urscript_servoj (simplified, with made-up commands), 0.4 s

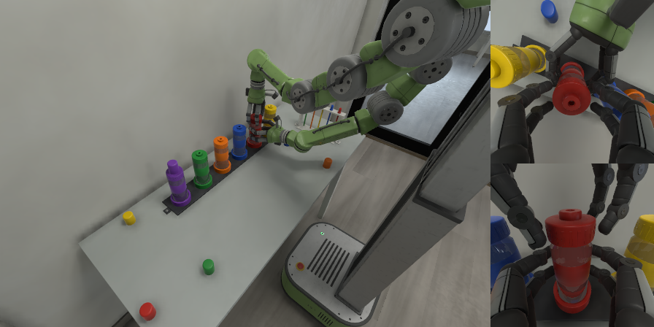R joints -36 1 8 54 60 43 19, 587 -12 849, 98 0 -20, 1 -100 2, 49, tips 18 -33 146, 18 32 146, -18 32 146, -18 -34 146. L joints -22 41 -3 58 140 119 94, 591 -9 909, 0 0 -100, -38 92 0, 60, tips 18 38 147, 18 -38 146, -18 -38 147, -18 38 147. Torso joints 816. Base. Camera 37 751 1507, 45 -57 -69, -77 -64 2
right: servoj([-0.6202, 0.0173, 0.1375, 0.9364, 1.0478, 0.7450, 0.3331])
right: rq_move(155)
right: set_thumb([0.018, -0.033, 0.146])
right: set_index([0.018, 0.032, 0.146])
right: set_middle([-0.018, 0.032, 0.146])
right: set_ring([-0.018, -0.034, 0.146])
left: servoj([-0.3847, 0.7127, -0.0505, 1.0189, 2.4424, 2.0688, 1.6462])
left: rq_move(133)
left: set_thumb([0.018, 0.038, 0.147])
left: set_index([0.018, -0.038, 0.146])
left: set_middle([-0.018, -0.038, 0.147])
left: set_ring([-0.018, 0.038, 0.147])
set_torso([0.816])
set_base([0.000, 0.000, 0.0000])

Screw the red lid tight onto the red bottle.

right: rq_move(185)
right: set_thumb([0.018, -0.006, 0.137])
right: set_index([0.019, -0.006, 0.130])
right: set_middle([-0.018, -0.008, 0.129])
right: set_ring([-0.017, 0.006, 0.131])
left: servoj([-0.3832, 0.7150, -0.0524, 1.0146, 2.4465, 2.0630, 1.6509])
left: rq_move(171)
left: set_thumb([0.018, 0.027, 0.147])
left: set_index([0.018, -0.027, 0.147])
left: set_middle([-0.018, -0.027, 0.147])
left: set_ring([-0.018, 0.027, 0.147])
set_base([0.000, 0.000, -0.0002])
